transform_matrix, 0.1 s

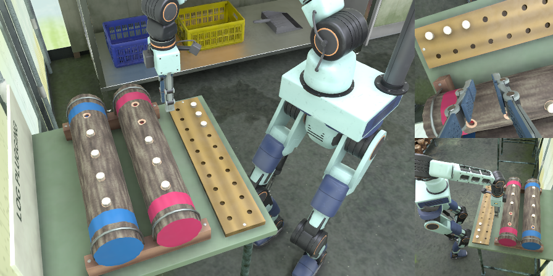R 375 -286 165, 1 -1 -100, 41 91 -1, 32. Base. Camera 893 420 887, -49 -51 -71, -72 69 0
matrix: -0.914 0.406 0.010 0.375 0.406 0.914 -0.013 -0.286 -0.014 -0.008 -1.000 0.165; gripper: 0.032
base: 0.000 0.000 0.000

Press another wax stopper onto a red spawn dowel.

matrix: -0.914 0.406 0.004 0.327 0.406 0.914 -0.006 -0.273 -0.006 -0.004 -1.000 0.147
